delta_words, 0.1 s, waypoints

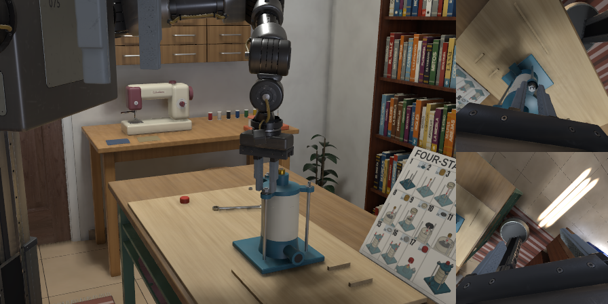R -94 42 477, 0 100 0, -22 0 -98, 110. L 87 369 1085, 1 100 0, -89 1 46, 22. Base. Camera 579, 0 26 97, 100 0 0

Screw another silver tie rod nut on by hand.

R left 1 L away 1 ccw 18 B501500499
